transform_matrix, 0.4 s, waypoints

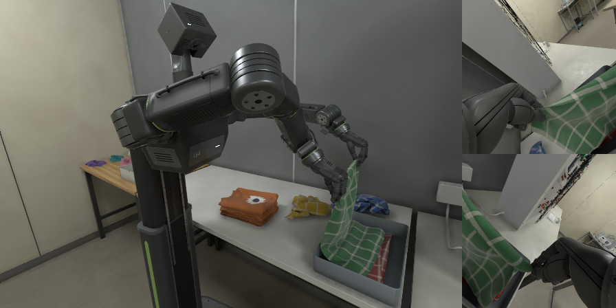R 500 75 253, 9 4 -100, 98 -17 8, 0, tips 13 38 104, 20 44 106, 4 35 104, -11 39 102, -24 40 92. L 551 319 286, 8 -2 -100, -98 20 -8, 0, tips 12 -40 104, 17 -47 107, 1 -41 107, -11 -38 102, -23 -40 91. Base. Camera 527 -567 547, -47 84 -25, 88 47 -6
right matrix: 0.164 0.983 0.088 0.500 0.985 -0.168 0.039 0.075 0.053 0.080 -0.995 0.253; gripper: 0.000; thumb: 0.013 0.038 0.104; index: 0.020 0.044 0.106; middle: 0.004 0.035 0.104; ring: -0.011 0.039 0.102; little: -0.024 0.040 0.092
left matrix: -0.197 -0.977 0.081 0.551 -0.980 0.196 -0.020 0.319 0.004 -0.084 -0.996 0.286; gripper: 0.000; thumb: 0.012 -0.040 0.104; index: 0.017 -0.047 0.107; middle: 0.001 -0.041 0.107; ring: -0.011 -0.038 0.102; little: -0.023 -0.040 0.091
base: 0.000 0.000 0.000

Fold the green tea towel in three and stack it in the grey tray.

right matrix: 0.164 0.982 0.089 0.528 0.985 -0.168 0.040 0.069 0.054 0.081 -0.995 0.219; thumb: 0.014 0.052 0.099; index: 0.017 0.033 0.102; middle: 0.004 0.034 0.104; little: -0.023 0.040 0.092
left matrix: -0.197 -0.977 0.082 0.580 -0.980 0.196 -0.019 0.313 0.003 -0.084 -0.996 0.253; thumb: 0.017 -0.070 0.088; index: 0.016 -0.027 0.098; middle: 0.005 -0.029 0.100; little: -0.023 -0.040 0.092
